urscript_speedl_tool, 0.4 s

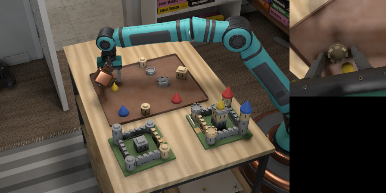R -198 1138 1423, 0 100 0, 100 0 7, 62. Camera 1165, -2 66 75, 100 4 0

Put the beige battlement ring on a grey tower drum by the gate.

speedl(in_tool([0.000, 0.001, 0.002, 0.00, 0.00, 0.00]), a=5)
rq_move(134)
